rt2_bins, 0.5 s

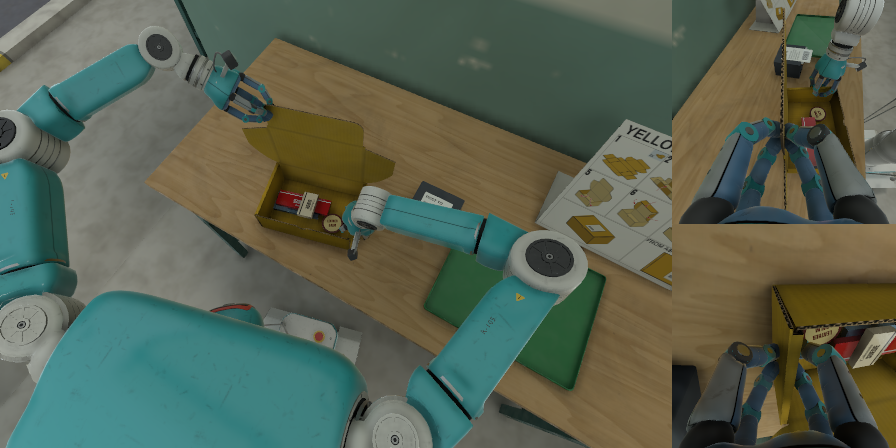R 443 -123 863, 21 21 -96, 67 68 29, 11, tips 0 -13 122, 12 0 122, 0 11 123, -15 0 123. L 552 99 1091, 2 -81 -59, -74 -41 53, 1, tips 0 6 123, 9 0 122, 0 -9 122, -7 0 123. Base. Camera 130 -186 1632, 36 13 -92, 26 -96 -4

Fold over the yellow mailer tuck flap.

0 128 128 128 128 128 128 255 128 128 128 127 128 127 128 127 127 129 128 127 116 128 125 126 61 128 255 128 127 127 127 128 127 128 129 128 128 128 128 128 128 128
